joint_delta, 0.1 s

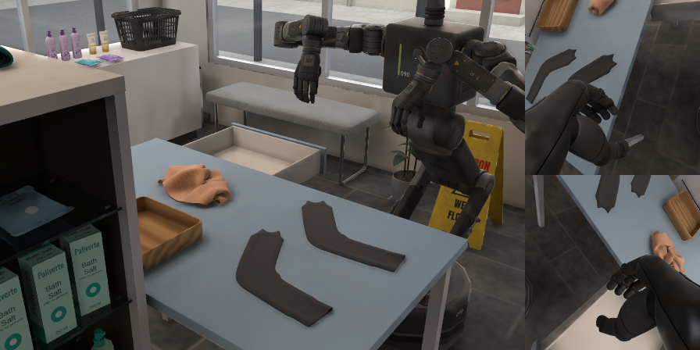R joints 92 58 -71 125 86 -88 36, 384 -187 1023, -23 -14 -96, 83 49 -27, 40, tips 15 19 125, 21 74 125, 4 74 125, -12 75 122, -27 77 109. L joints 70 52 -45 121 79 -101 29, 403 212 1023, -23 13 -96, -84 48 26, 40, tips 15 -19 125, 21 -74 125, 4 -75 125, -12 -75 122, -28 -77 109. Torso joints 279. Base. Camera 1714 1072 1557, -60 -68 -41, -75 66 0

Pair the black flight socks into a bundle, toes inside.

R499507502504501502498501t500500500m500499500r500500500l500500500 L503497499504499496505501t500500500i500500500m500500501r500500500l500501500 B506503506
